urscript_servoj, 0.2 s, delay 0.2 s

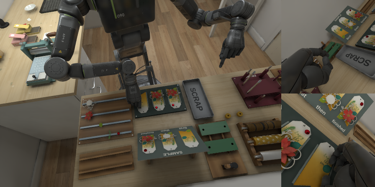R joints 65 31 -100 114 24 -84 100, 400 -77 7, -2 0 -100, 99 -11 -2, 16, tips 17 25 106, 17 69 107, 6 43 74, -10 40 66, -22 39 59. L joints 1 37 31 114 74 -85 -32, 392 384 162, 23 -16 -96, -80 54 -28, 0, tips 33 -78 94, 29 -110 122, 6 -40 64, -10 -38 59, -22 -38 55. Torso joints 374. Base. Camera 786 -104 747, -50 6 -86, 28 96 -9
servoj([1.1271, 0.5442, -1.7428, 1.9963, 0.4214, -1.4600, 1.7426]) # right
rq_move(213) # right
set_thumb([0.017, 0.025, 0.106]) # right
set_index([0.017, 0.069, 0.107]) # right
set_middle([0.006, 0.043, 0.074]) # right
set_ring([-0.010, 0.040, 0.066]) # right
set_little([-0.022, 0.039, 0.059]) # right
servoj([0.0127, 0.6538, 0.5408, 1.9942, 1.2982, -1.4861, -0.5670]) # left
rq_move(255) # left
set_thumb([0.033, -0.078, 0.094]) # left
set_index([0.029, -0.110, 0.122]) # left
set_middle([0.006, -0.040, 0.064]) # left
set_ring([-0.010, -0.038, 0.059]) # left
set_little([-0.022, -0.038, 0.055]) # left
set_torso([0.374])
set_base([0.000, 0.000, 0.0000])

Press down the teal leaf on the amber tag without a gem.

servoj([1.1199, 0.5522, -1.7244, 2.0274, 0.4884, -1.4809, 1.7309]) # right
set_ring([-0.010, 0.040, 0.065]) # right
set_little([-0.021, 0.039, 0.059]) # right
set_index([0.029, -0.109, 0.121]) # left
set_base([0.000, 0.000, 0.0001])
